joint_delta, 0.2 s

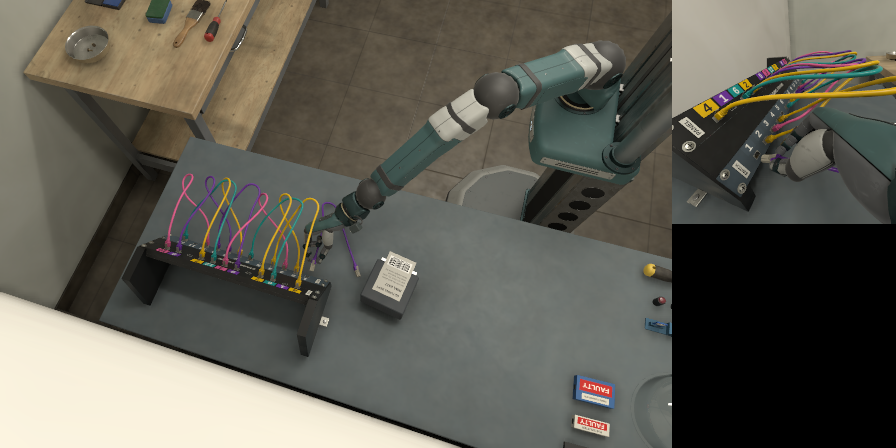R joints -45 68 60 -3 61, 612 608 919, -3 72 -70, 100 1 -3, 1, tips 15 35 124, 16 58 126, 6 45 63. Torso joints 672. Base. Camera 381 933 2090, 16 -34 -93, -95 -31 -5

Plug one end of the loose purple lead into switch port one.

R495511470519500499t501507498i501492497m500500501 B500500500
